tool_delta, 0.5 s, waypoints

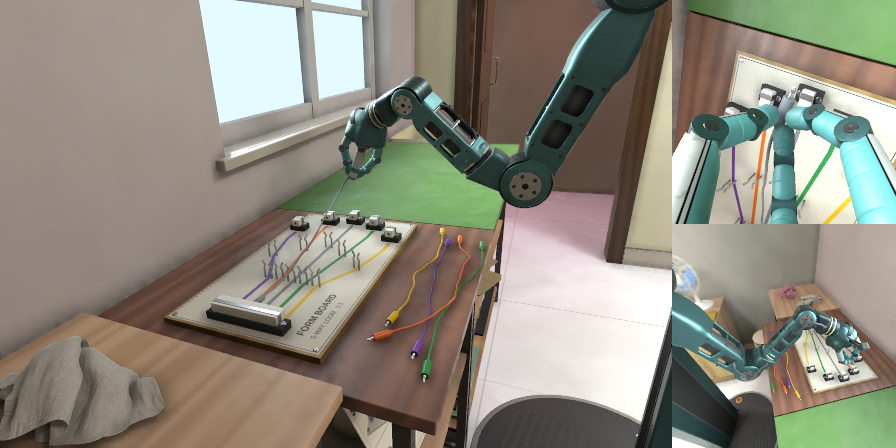R 26 255 968, -28 89 37, 69 45 -57, 6, tips 0 -14 153, 9 5 152, -8 5 151. Base. Camera 400, -2 37 93, 100 7 0

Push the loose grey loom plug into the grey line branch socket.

R492536570498495492494t500508496i494496497m504497498 B500500500
